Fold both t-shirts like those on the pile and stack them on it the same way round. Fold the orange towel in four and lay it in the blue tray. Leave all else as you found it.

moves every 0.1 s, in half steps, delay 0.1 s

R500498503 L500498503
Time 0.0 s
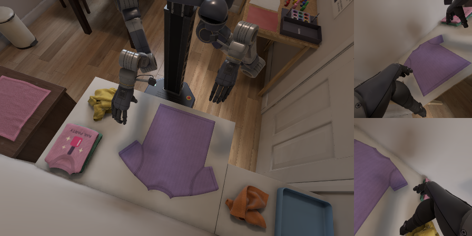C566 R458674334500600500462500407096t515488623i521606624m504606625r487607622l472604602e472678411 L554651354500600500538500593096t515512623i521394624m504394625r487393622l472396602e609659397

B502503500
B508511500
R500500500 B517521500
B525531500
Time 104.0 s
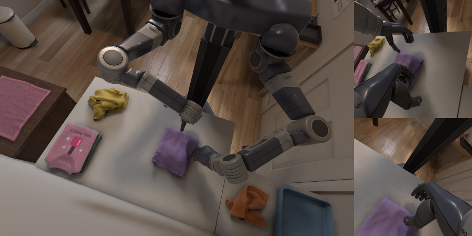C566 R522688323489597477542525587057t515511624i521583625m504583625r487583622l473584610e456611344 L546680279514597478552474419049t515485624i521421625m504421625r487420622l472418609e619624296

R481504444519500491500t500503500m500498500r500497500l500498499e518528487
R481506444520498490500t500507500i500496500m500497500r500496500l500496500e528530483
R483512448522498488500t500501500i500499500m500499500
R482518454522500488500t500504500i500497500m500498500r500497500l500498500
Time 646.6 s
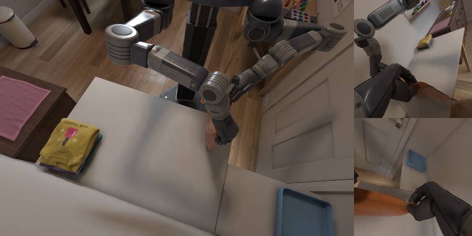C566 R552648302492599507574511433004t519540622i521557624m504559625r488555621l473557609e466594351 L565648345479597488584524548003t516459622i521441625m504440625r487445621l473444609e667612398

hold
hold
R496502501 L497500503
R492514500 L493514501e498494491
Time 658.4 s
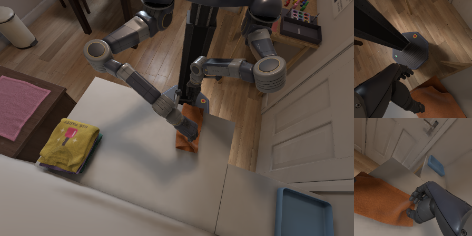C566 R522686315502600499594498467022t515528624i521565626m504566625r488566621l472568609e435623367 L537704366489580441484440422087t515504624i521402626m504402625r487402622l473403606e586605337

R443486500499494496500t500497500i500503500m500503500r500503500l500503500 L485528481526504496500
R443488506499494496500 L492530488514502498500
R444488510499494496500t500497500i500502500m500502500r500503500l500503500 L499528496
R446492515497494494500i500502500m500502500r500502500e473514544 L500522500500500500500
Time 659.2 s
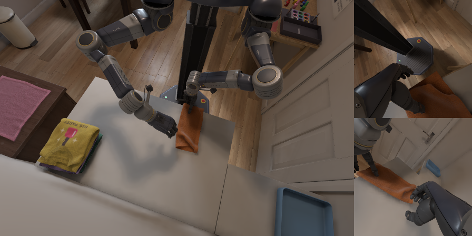C566 R498683319511599497596489475035t515522624i521572626m504572625r488572622l472574609e422630387 L535713364490587451482450415089t514506624i521401626m504402625r487401622l472401605e587613337

R447500524499494493500t500497500i500503500m500503500r500502500l500503500e485520546 L508500517t501499500
R448500523499494493500e488518543 L506500516
R452500522499496493500i500501500m500501500r500501500e491514538 L505498514m500499500r500499500l500499500
R471498516499498496500 L505492512493500501500
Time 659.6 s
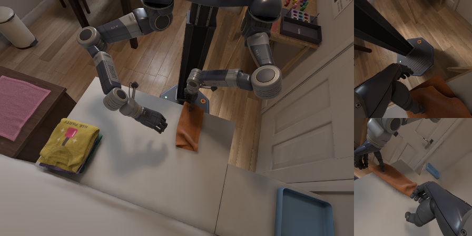C566 R486683324517598496596483479040t515519624i521574626m504575625r487574622l472577609e419634398 L536713368490587451482450415089t515506624i521401626m504401625r487401622l472401605e587613337

L505486506484500504500t500501501i500498500m500498500r500498500l500499499e477478505
L505484493474500507500
L504486483469500507500i500499500
L503490489480500505500
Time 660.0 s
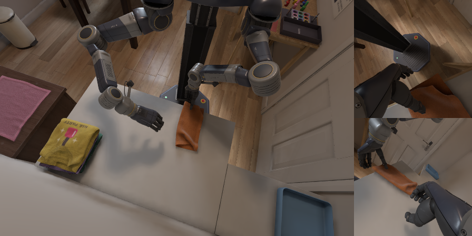C566 R485683325517598496596482479040t515519624i521574626m504575625r487575622l472577609e419634399 L537709366487576437484435425092t515507625i521399626m504400625r487399622l473403606e581608337

hold
L501500501
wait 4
R504498502
hold
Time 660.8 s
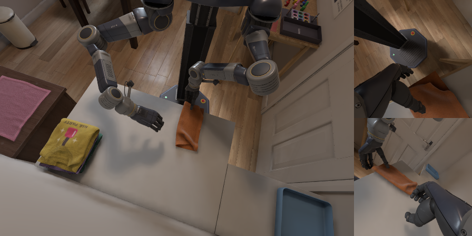C566 R485683325517598496596482479040t515519624i521574626m504575625r487575622l472577609e419634399 L537709365486575435484433427092t515506625i521399626m504400625r487399622l473403606e581608338

hold
hold
L499500487491502502500
L498498474484504504500t500498500i500502500m500502500r500502499l500498499
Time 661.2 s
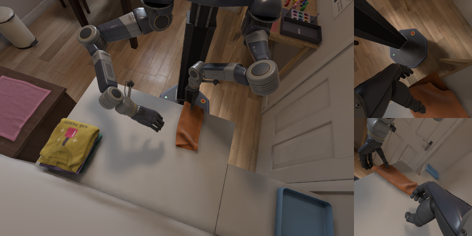C566 R485683325517598496596482479040t515519624i521574626m504575625r487575622l472577609e419634399 L536709364485573433484432429092t515506625i521399626m504400625r487399622l473403606e581608338

L497494470483504505500t500496501
L497490476484502504500t500499500i500502500m500503500l500502501
L498484486486500502500t500498499i500504500m500505500r500505500e487486504
L500480494487500504500t500494499i500508500m500509500r500506500l499505502e490486504
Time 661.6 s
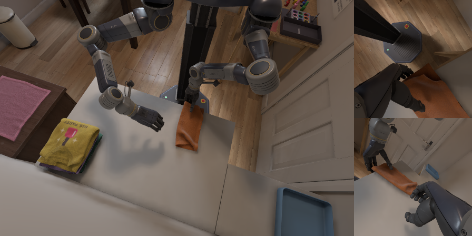C566 R485683325517598496596482479040t515519624i521574626m504575625r487575622l472577609e419634399 L535707358483564425485423438085t515503625i521403626m504403625r487403621l473404607e579606338

R501500501 L503478503488500505500t500490499i500509499m500505500r500506500e490484504
L502476509490500504500t500489500i500506500m500508500r500509500l500507502e490488504
L503478506493500501500t499495500i500505500m500505500r500506500l500507501
L501482504496500501500t499495500i500506500m500505500r500506500
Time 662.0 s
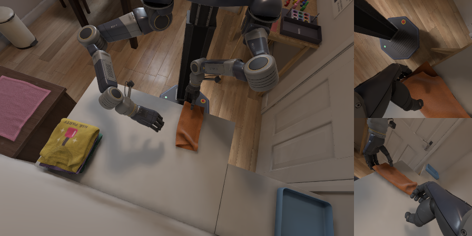C566 R485683325517598496596482479040t515519624i521574626m504575625r487575622l472577609e419635399 L535702359481558421486419443064t515492624i521413625m504413625r487413621l473413609e577604339

Lm500505500r500504500
L501496501t500497500i500501500m500501500r500506500l500503500
Lt501491500i500504500m500503500r500506500l500504500
Lt500501500i500501500m500501500l500504500
